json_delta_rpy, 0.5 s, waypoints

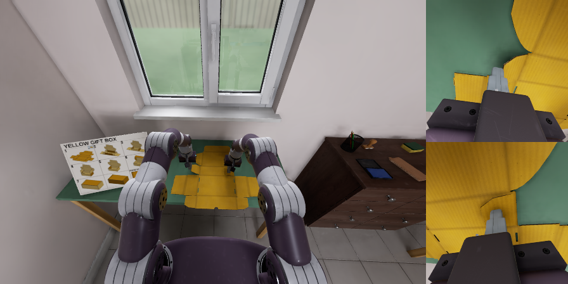R 556 -81 760, 1 15 -99, 1 -99 -15, 0. L 555 164 788, 1 -3 -100, 1 -100 3, 0. Base. Camera 24 4 1515, 72 2 -69, 3 -100 0

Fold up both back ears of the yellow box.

{"right": {"position": {"x": -0.3, "y": 1.0, "z": -4.9}, "rotation": {"roll": 0.3, "pitch": 0.1, "yaw": 0.0}}, "left": {"position": {"x": 1.1, "y": -55.7, "z": 9.4}, "rotation": {"roll": -5.7, "pitch": -0.1, "yaw": -0.1}}, "base": {"forward": 0.0, "left": -0.2, "turn_left": 0.0}}
